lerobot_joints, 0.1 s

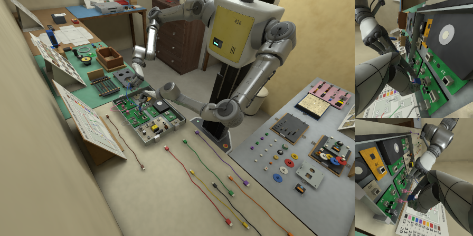R joints 15 72 -51 120 39 -10 -41, 563 -293 115, 74 5 -67, -1 100 5, 5, tips 16 35 134, 17 64 136, 7 48 68, -11 47 60. L joints 52 19 -90 91 -9 -40 21, 581 -159 59, 71 -5 -70, 2 100 -5, 7, tips 16 -32 134, 20 -63 135, 7 -49 67, -11 -47 60. Torso joints 819. Base. Camera 896 491 760, -47 -48 -74, -77 63 7
{"right_j1.pos": 14.7, "right_j2.pos": 72.4, "right_j3.pos": -50.8, "right_j4.pos": 120.3, "right_j5.pos": 38.8, "right_j6.pos": -10.3, "right_j7.pos": -41.2, "right_grip.pos": 5, "right_thumb_x.pos": 16.1, "right_thumb_y.pos": 35.3, "right_thumb_z.pos": 134.0, "right_index_x.pos": 17.3, "right_index_y.pos": 64.3, "right_index_z.pos": 135.8, "right_middle_x.pos": 7.2, "right_middle_y.pos": 48.3, "right_middle_z.pos": 67.8, "right_ring_x.pos": -10.7, "right_ring_y.pos": 47.1, "right_ring_z.pos": 60.2, "left_j1.pos": 51.8, "left_j2.pos": 18.8, "left_j3.pos": -90.1, "left_j4.pos": 91.5, "left_j5.pos": -8.6, "left_j6.pos": -39.7, "left_j7.pos": 21.4, "left_grip.pos": 7, "left_thumb_x.pos": 15.6, "left_thumb_y.pos": -32.5, "left_thumb_z.pos": 134.2, "left_index_x.pos": 19.8, "left_index_y.pos": -62.5, "left_index_z.pos": 135.4, "left_middle_x.pos": 7.4, "left_middle_y.pos": -49.2, "left_middle_z.pos": 67.1, "left_ring_x.pos": -10.9, "left_ring_y.pos": -46.9, "left_ring_z.pos": 60.1, "t1.pos": 818.8, "forward.pos": 0.0, "left.pos": 0.0, "turn_left.pos": 0.0}

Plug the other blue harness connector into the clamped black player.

{"right_j1.pos": 14.7, "right_j2.pos": 72.2, "right_j3.pos": -50.6, "right_j4.pos": 120.5, "right_j5.pos": 38.6, "right_j6.pos": -10.6, "right_j7.pos": -41.1, "right_grip.pos": 0, "right_thumb_x.pos": 20.5, "right_thumb_y.pos": 75.3, "right_thumb_z.pos": 114.0, "right_index_x.pos": 25.7, "right_index_y.pos": 23.3, "right_index_z.pos": 111.9, "right_middle_x.pos": 7.1, "right_middle_y.pos": 47.5, "right_middle_z.pos": 68.3, "right_ring_x.pos": -10.7, "right_ring_y.pos": 47.2, "right_ring_z.pos": 60.2, "left_j1.pos": 51.9, "left_j2.pos": 19.1, "left_j3.pos": -90.1, "left_j4.pos": 91.7, "left_j5.pos": -8.5, "left_j6.pos": -39.7, "left_j7.pos": 21.3, "left_grip.pos": 0, "left_thumb_x.pos": 20.5, "left_thumb_y.pos": -52.2, "left_thumb_z.pos": 128.3, "left_index_x.pos": 21.0, "left_index_y.pos": -44.4, "left_index_z.pos": 128.1, "left_middle_x.pos": 7.4, "left_middle_y.pos": -49.2, "left_middle_z.pos": 67.2, "left_ring_x.pos": -10.9, "left_ring_y.pos": -46.9, "left_ring_z.pos": 60.2, "t1.pos": 818.8, "forward.pos": 0.0, "left.pos": 0.0, "turn_left.pos": 0.0}
